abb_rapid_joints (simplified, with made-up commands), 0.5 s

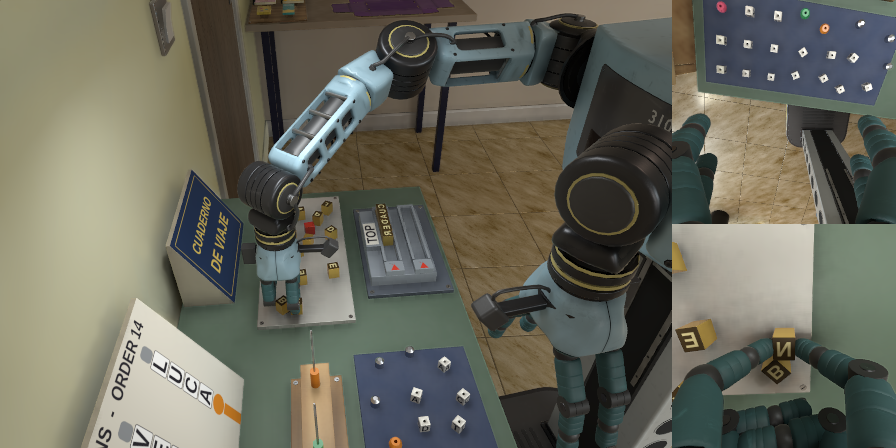R joints 95 10 -120 55 -68 69 140, 586 -93 902, 0 0 -100, 17 99 0, 13, tips 19 -14 131, 19 15 131, -19 -19 81, -19 12 105. L joints 127 69 -109 128 -70 95 -32, 360 242 1091, 0 0 -100, 0 -100 0, 112, tips 19 66 131, 19 -66 131, -19 -66 131, -19 66 131. Torso joints 723. Base. Camera 607 480 1504, -15 -77 -62, -98 21 -3
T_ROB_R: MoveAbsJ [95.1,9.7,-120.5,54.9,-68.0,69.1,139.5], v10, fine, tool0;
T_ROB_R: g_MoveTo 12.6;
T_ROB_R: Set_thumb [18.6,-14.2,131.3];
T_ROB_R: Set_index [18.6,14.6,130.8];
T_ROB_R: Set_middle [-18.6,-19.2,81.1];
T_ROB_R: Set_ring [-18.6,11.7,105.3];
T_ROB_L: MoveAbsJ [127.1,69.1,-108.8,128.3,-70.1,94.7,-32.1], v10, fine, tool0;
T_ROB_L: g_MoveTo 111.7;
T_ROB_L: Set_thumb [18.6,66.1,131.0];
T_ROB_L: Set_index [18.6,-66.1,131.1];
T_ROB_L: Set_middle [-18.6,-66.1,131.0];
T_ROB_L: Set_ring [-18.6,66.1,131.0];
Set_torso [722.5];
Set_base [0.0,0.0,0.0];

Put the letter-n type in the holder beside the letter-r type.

T_ROB_R: MoveAbsJ [97.0,10.0,-121.4,58.6,-67.3,68.4,142.0], v30, fine, tool0;
T_ROB_R: g_MoveTo 0.0;
T_ROB_R: Set_thumb [18.6,-9.5,130.0];
T_ROB_R: Set_index [18.6,5.6,127.4];
T_ROB_R: Set_middle [-18.6,-21.6,84.7];
T_ROB_R: Set_ring [-18.6,19.7,95.3];
